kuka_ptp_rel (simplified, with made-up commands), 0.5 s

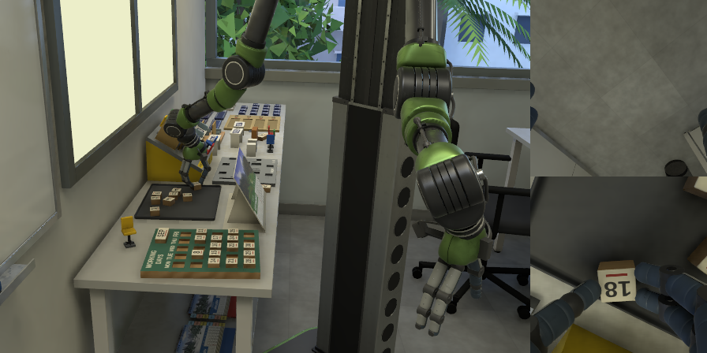R joints 75 12 47 -38 -78 -56, 111 -594 34, 0 0 -100, 100 -9 0, 26, tips 0 -23 145, 12 21 146, -12 20 146. L joints 41 32 53 -28 -115 -46, 442 593 234, 0 0 -100, -100 0 0, 126, tips 0 75 145, 12 -74 147, -12 -74 147. Torso joints 840. Base. Camera 1198 956 720, -64 -69 -33, -74 67 3

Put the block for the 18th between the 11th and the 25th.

R: PTP_REL {A1 -4.10, A2 -10.88, A3 23.70, A4 0.48, A5 -9.89, A6 -8.19}
R: GRIP(10.5)
R: SET_thumb({thumb_x 0.0, thumb_y 2.5, thumb_z -1.0})
R: SET_index({index_x 0.0, index_y -3.1, index_z -0.6})
R: SET_middle({middle_x 0.0, middle_y -3.0, middle_z -0.7})
L: PTP_REL {A1 -0.01, A2 0.03, A3 -0.05, A4 0.00, A5 0.01, A6 0.02}
